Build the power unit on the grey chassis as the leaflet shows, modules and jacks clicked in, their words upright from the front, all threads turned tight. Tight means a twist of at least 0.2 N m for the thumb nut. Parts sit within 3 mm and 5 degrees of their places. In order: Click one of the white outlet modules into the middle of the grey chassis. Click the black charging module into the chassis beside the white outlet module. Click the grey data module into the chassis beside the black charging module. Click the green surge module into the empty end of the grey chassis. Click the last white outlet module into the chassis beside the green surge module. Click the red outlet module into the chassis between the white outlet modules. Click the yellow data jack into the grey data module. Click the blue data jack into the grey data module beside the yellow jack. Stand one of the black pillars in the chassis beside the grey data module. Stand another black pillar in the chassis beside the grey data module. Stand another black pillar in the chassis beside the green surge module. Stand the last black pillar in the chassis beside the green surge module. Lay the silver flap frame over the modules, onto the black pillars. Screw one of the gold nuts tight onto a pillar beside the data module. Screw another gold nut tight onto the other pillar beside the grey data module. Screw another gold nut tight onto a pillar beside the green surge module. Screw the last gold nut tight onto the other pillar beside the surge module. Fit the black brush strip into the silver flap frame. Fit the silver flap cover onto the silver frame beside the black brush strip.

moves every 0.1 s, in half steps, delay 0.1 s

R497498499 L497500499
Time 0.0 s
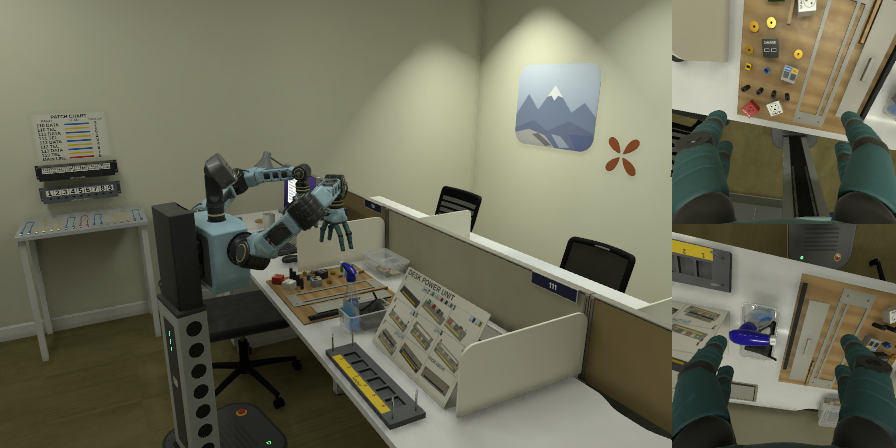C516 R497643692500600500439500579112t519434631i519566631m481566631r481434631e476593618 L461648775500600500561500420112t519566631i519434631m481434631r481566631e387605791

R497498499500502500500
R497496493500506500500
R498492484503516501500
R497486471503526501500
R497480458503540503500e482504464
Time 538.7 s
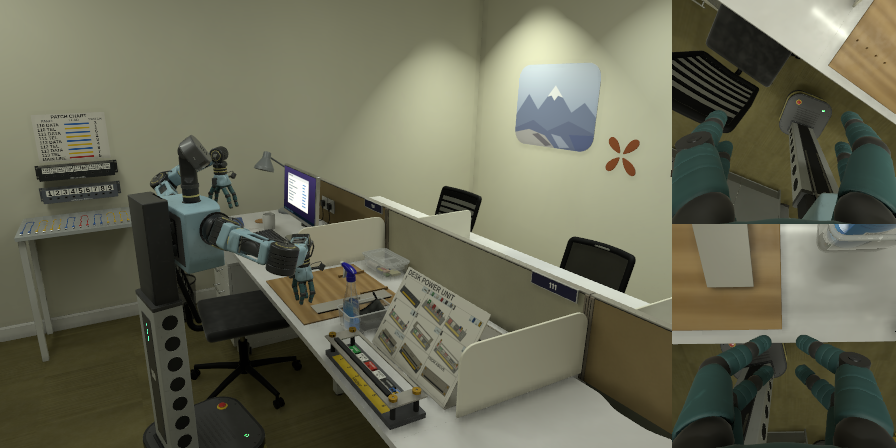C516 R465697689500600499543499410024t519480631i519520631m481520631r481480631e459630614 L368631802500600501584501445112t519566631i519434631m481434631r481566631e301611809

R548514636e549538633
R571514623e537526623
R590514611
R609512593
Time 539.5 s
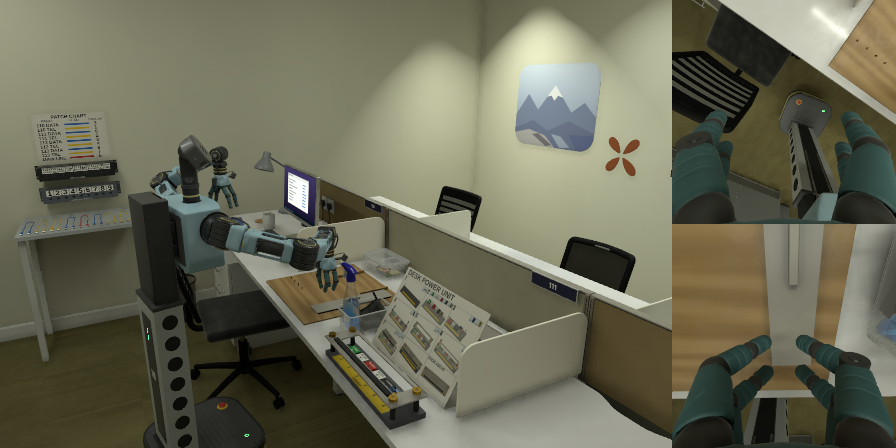C516 R489701725498600499543500410024t519480631i519520631m481520631r481480631e470639651 L368631803500600501584500445112t519566631i519434631m481434631r481566631e300611809

R607520533
R588518522
R565516513
R543510505
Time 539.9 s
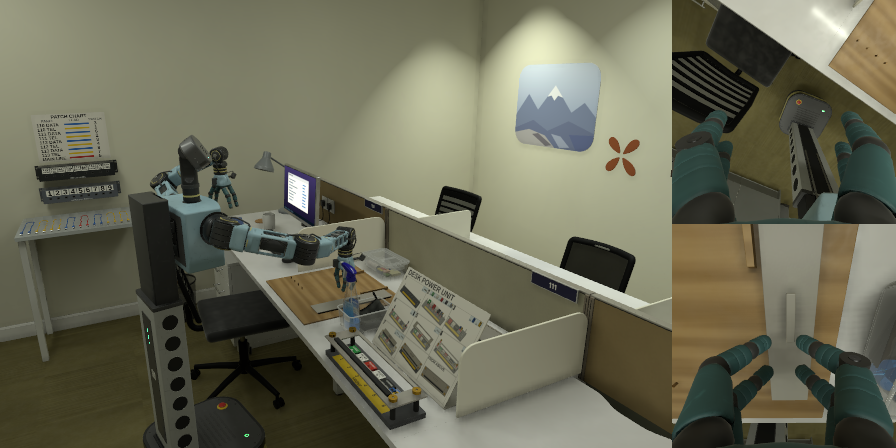C516 R506704731498600499543500410024t519480631i519520631m481520631r481480631e469640665 L368631803500600501584500445112t519566631i519434631m481434631r481566631e300611809

hold
hold
hold
hold
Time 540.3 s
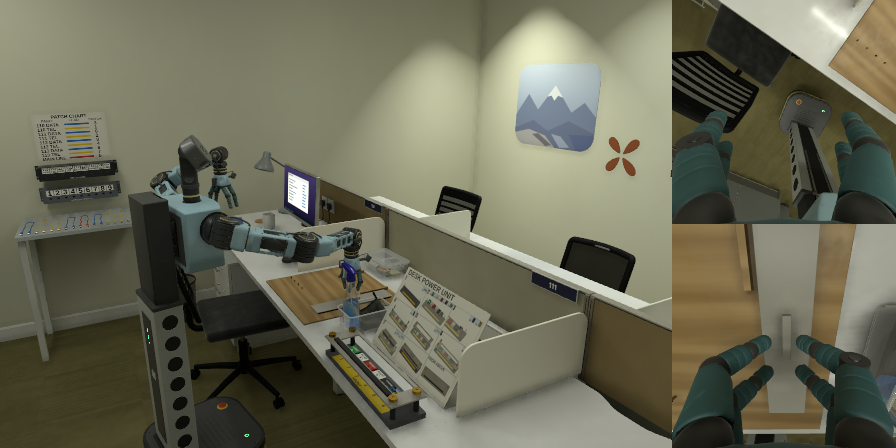C516 R511706733499600500543500410024t519480631i519520631m481520631r481480631e468640670 L368631803500600501584500445112t519566631i519434631m481434631r481566631e300611809

hold
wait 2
R500498496
hold
hold
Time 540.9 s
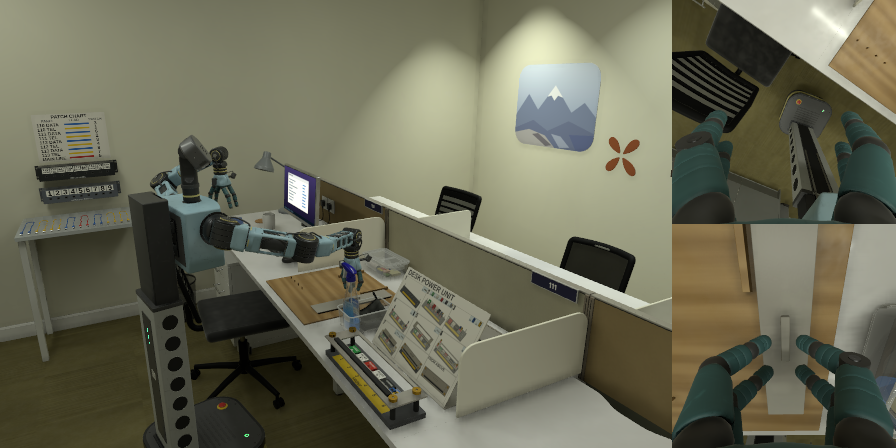C516 R512706732500600500543500410024t519480631i519520631m481520631r481480631e469640670 L368631803500600501584500445112t519566631i519434631m481434631r481566631e300611809

hold
hold
R499514496
R500532496
R500550494
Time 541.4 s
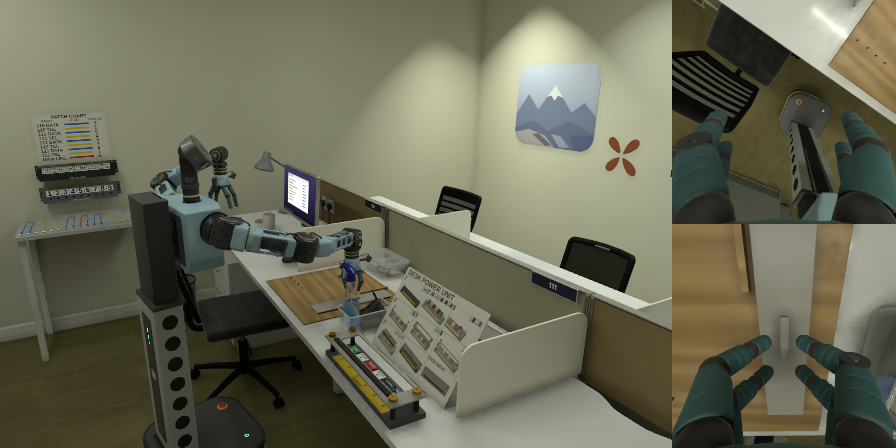C516 R512707732500600500543500410024t519480631i519520631m481520631r481480631e469640669 L368631803500600501584500445112t519566631i519434631m481434631r481566631e300611809

R500556496
R498552494
R499542496
Re495504510
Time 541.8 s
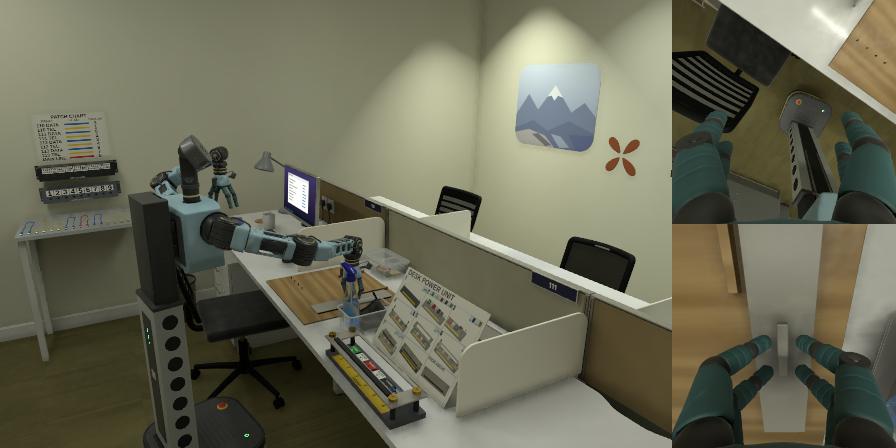C516 R512715731500600500543500410024t519480631i519520631m481520631r481480631e467643671 L368631803500600501584500445112t519566631i519434631m481434631r481566631e300611809

hold
R499504498
hold
hold
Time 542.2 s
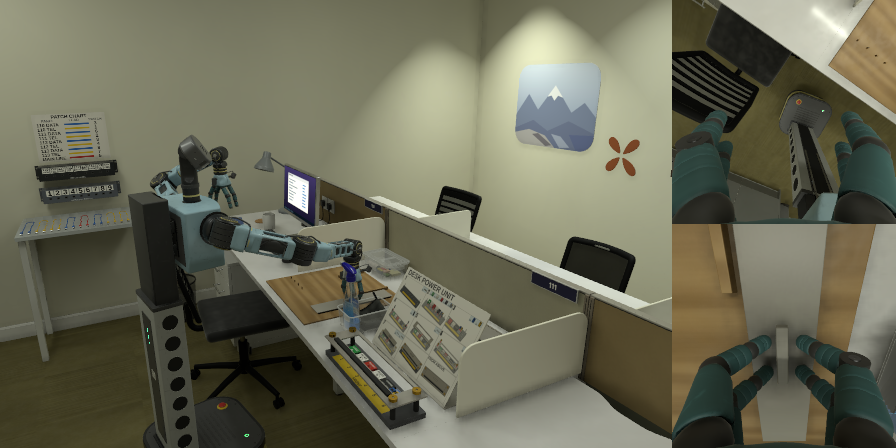C516 R512717731500600500543500410024t519480631i519520631m481520631r481480631e467644672 L368631803500600501584500445112t519566631i519434631m481434631r481566631e300611809

hold
Rt500504500i500496500m500495500r500504500
hold
Rt500504500i500496500m500495500
Rt500504500i500496500m500495500r500504500
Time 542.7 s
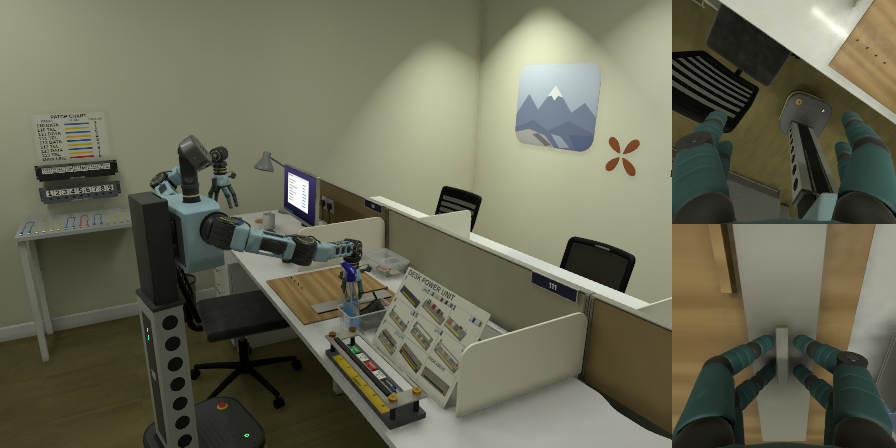C516 R512717731500600500544500410018t519483631i519517631m481517631r481483631e467644672 L368631803500600501584500445112t519566631i519434631m481434631r481566631e300611809

Rt500504500i500496500m500495500r500504500
Rt500502500i500496500m500495500
Rt500499500i500496500m500495500r500499500
Ri500496500m500499500
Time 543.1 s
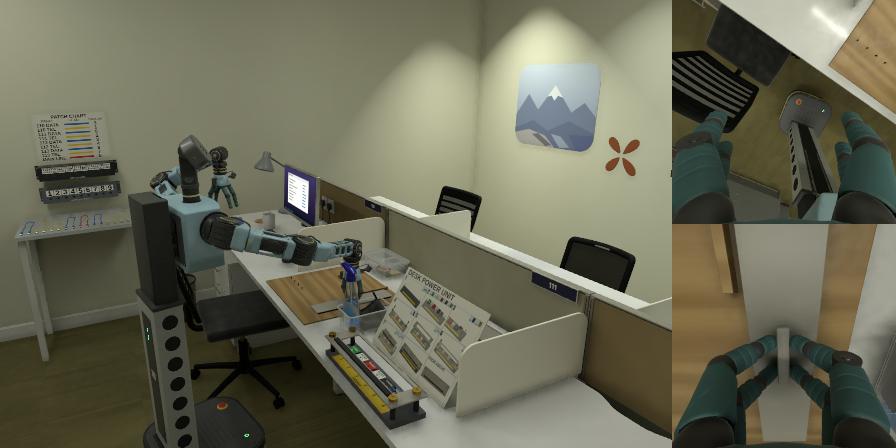C516 R512717732500600500544500410011t519486631i519513631m481513631r481486631e467644673 L368631803500600501584500445112t519566631i519434631m481434631r481566631e300611809

Rt500505498i500494497m500493497r500508497
Rt500517493i500478489m500477488r500525489
Rt500526486i500466476m500465476r500537477
Rt500527484i500463472m500462472r500539473
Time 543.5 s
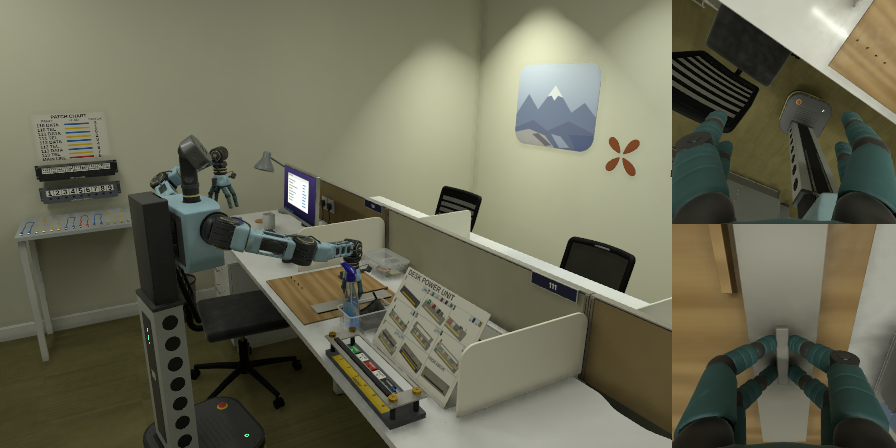C516 R512717732500600500544500410007t519487630i519511630m481511630r481487630e467644672 L368631803500600501584500445112t519566631i519434631m481434631r481566631e300611809

Rt500526485
hold
R499498496
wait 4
R497482497
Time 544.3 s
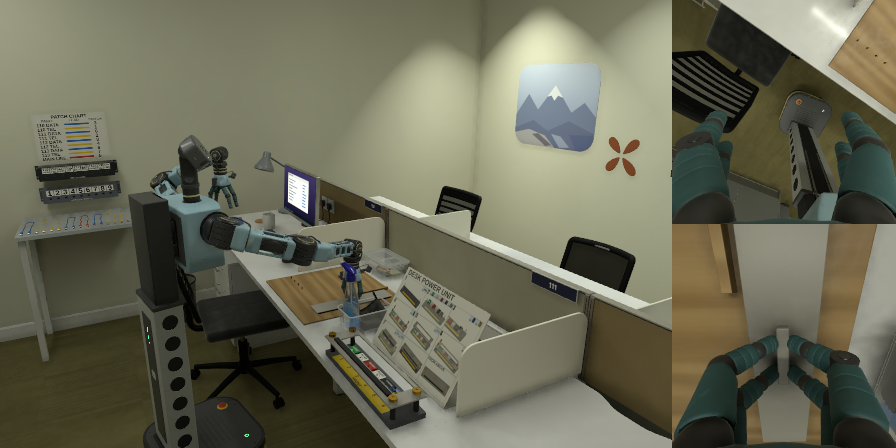C516 R512717731500600500544500410006t519488630i519510630m481510630r481488630e467644672 L368631803500600501584500445112t519566631i519434631m481434631r481566631e300611809

R493462498
R479432495
R456412491
R420404482
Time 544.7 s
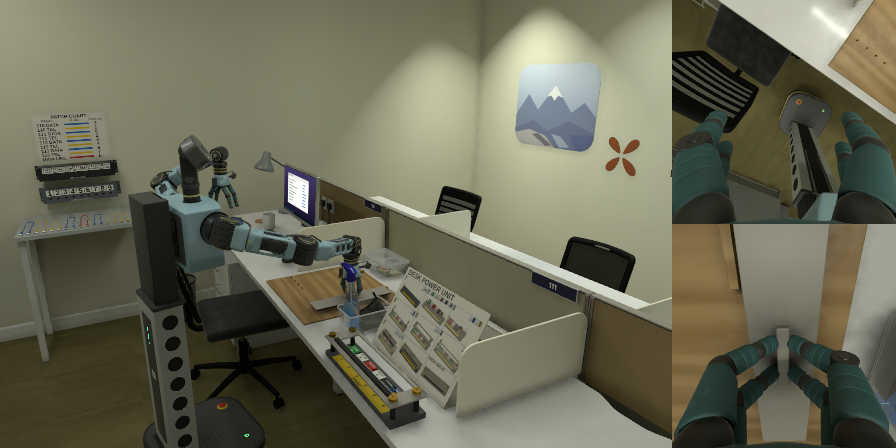C516 R511712731500600500543500410006t519488630i519510630m481510630r481488630e468643670 L368631803500600500584500445112t519566631i519434631m481434631r481566631e300611809

R391408474500496500500e518472414
R377426466500478500500e512476416
R382444462498456501500e507480429
R395462461499440503500e503484441
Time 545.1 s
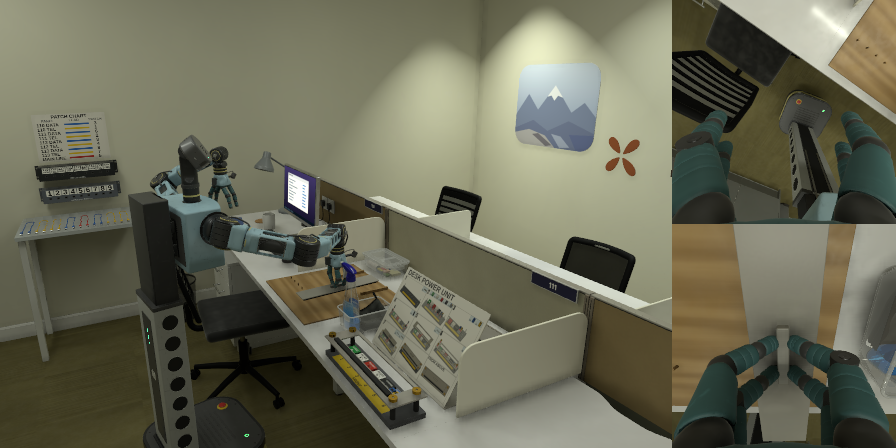C516 R495699728502600501548500412006t519488630i519510630m481510630r481488630e471638656 L368631803500600500584500445112t519566631i519434631m481434631r481566631e300611809

R411472464499430503500
R422480466499428503500
R431484465499426503500
R436486463499426503500
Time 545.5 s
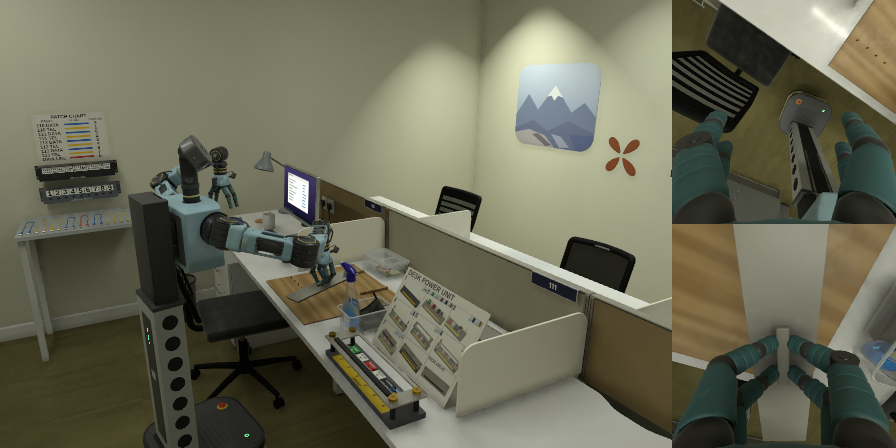C516 R481695723501600501576499435006t519488630i519510630m481510630r481488630e471636647 L368631803500600500584500445112t519566631i519434631m481434631r481566631e300611809

R439488459499426503500
R446488454498426501500
R453488450498426501500
R459488445498424501500
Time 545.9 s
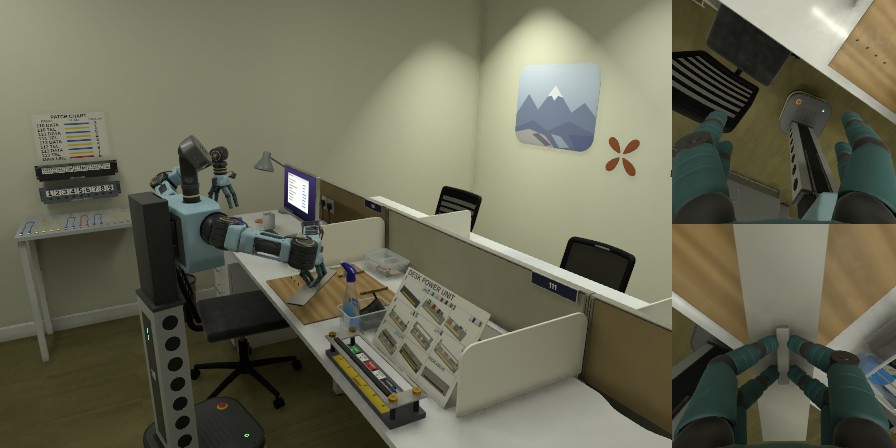C516 R472693717501600501595499469006t519488630i519510630m481510630r481488630e470635641 L368631803500600500584500445112t519566631i519434631m481434631r481566631e300611809

R465488438499424503500
R473490431499426503500
R480490422501426502500
R490490407500428500500
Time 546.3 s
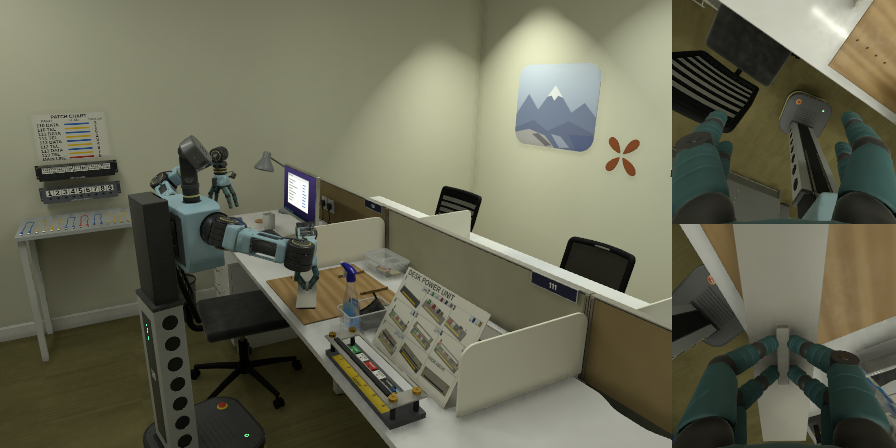C516 R467692707500600500600500508006t519488630i519510630m481510630r481488630e468634632 L368631803500600500584500445112t519566631i519434631m481434631r481566631e300611809

R497490394500432500500
R512490371498450501500
R529490354
R546490343
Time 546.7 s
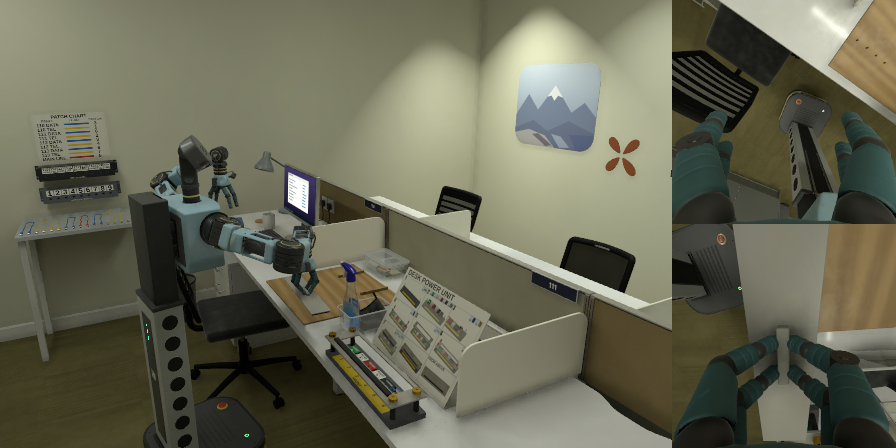C516 R467690691500600501591499540006t519488630i519510630m481510630r481488630e461629617 L368631803500600500584500445112t519566631i519434631m481434631r481566631e300611809

R558492340
R568494343
R575494344e410460434
R579494345e424470452
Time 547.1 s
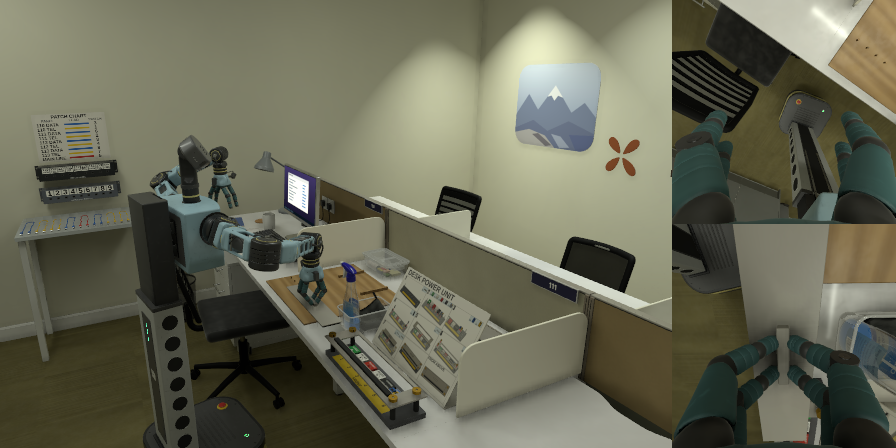C516 R476690667500600501590500543006t519488630i519510630m481510630r481488630e445620600 L368631802500600501584500445112t519566631i519434631m481434631r481566631e301611809

R582494346e437482464
R583496348t500525486
R586498351
R589500354
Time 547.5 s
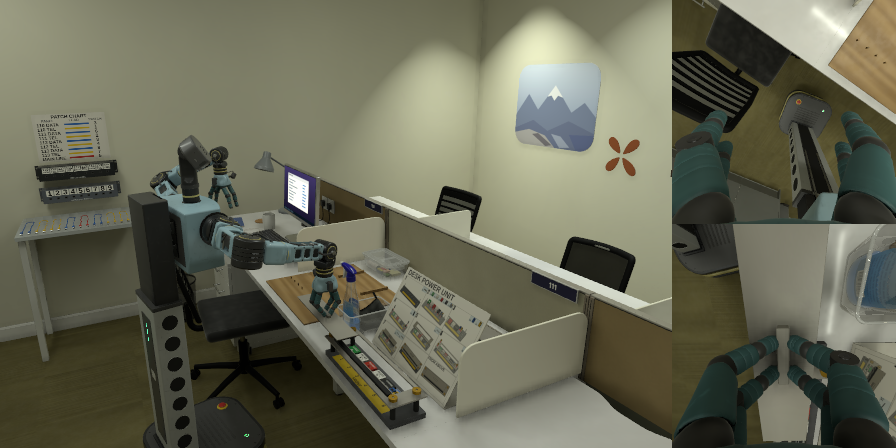C516 R489690643499600501590500543006t519488630i519510630m481510630r481488630e434616593 L368631802500600501584500445112t519566631i519434631m481434631r481566631e301611809

R592502355
R595502358
R598504359
R597506364
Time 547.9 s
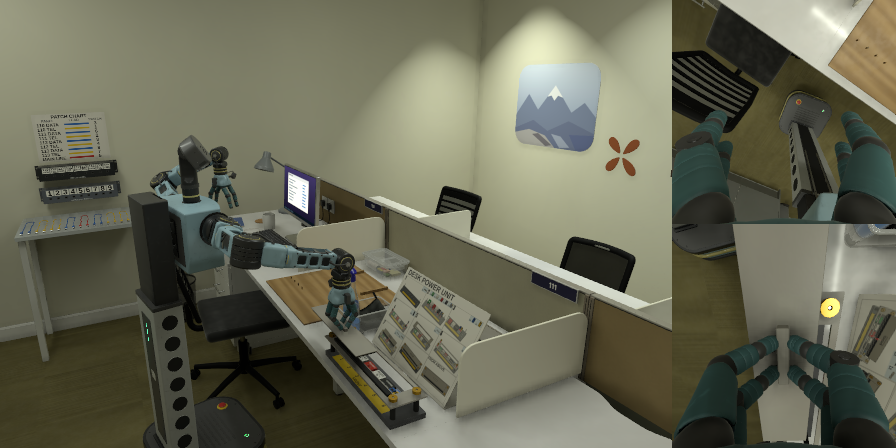C516 R503690621499600501590501543006t519488630i519510630m481510630r481488630e434616593 L369631802500600501584500445112t519566631i519434631m481434631r481566631e301611809

R595512369
R584518386
R572522403
R554524428
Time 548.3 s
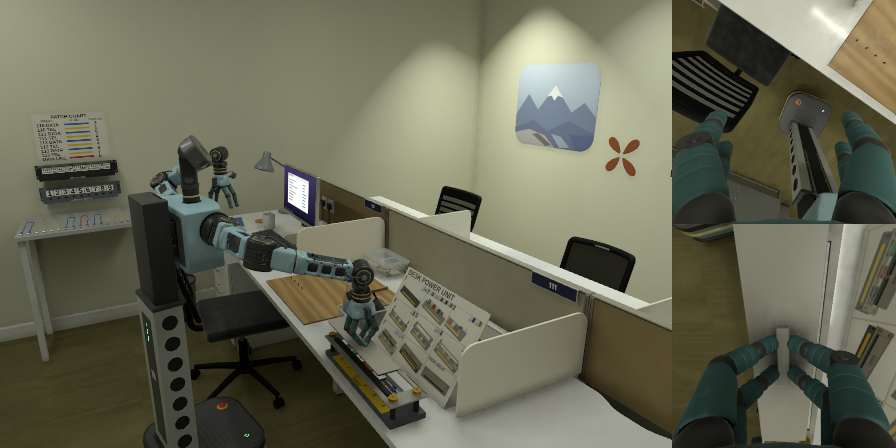C516 R518693601499600502590500543006t519488630i519510630m481510630r481488630e442620598 L369631802500600501584500445112t519566631i519434631m481434631r481566631e301611809

R535524448
R521516471
hold
hold
